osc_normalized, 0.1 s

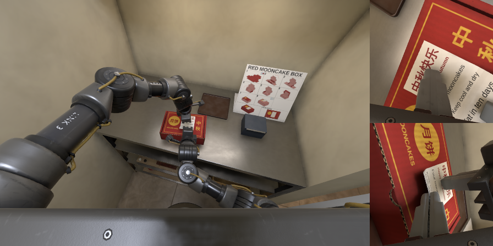R 540 -9 947, 87 1 -49, 49 -7 87, 0. L 619 -18 939, 24 -14 -96, -97 -5 -24, 0. Base. Head 0 54. Camera 122 0 1592, 58 0 -81, 0 -100 0

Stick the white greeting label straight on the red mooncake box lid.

[0.000, 0.000, 0.006, 0.000, 0.000, 0.000, 0.75, 0.000, 0.000, 0.000, 0.000, 0.000, 0.000, 1.00, 0.000, 0.000, 0.000, 0.000, 0.000]
